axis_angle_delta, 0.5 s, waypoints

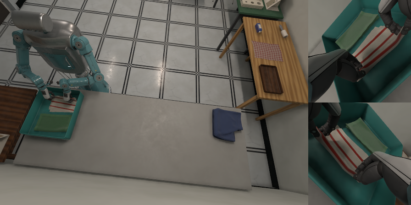R 394 -87 869, -29 0 -96, 95 11 -29, 0, tips 17 39 124, 20 54 125, 5 55 124. L 395 87 869, -29 0 -96, -95 11 29, 0, tips 17 -42 123, 20 -57 125, 4 -56 124. Base. Camera 905 859 2195, -39 2 -92, -9 99 6

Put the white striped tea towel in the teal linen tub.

right position: -1.5 0.0 -2.6; rotation: -0.03 -1.00 -0.09 1.0; gripper: 0.0; thumb: 0.1 1.5 -0.6; index: 0.0 -1.1 -0.4; middle: 0.0 -0.5 -0.2
left position: -1.5 0.0 -2.7; rotation: -0.02 -1.00 -0.06 0.9; thumb: 0.0 -1.1 -0.4; index: 0.0 1.0 -0.4; middle: 0.0 0.4 -0.2
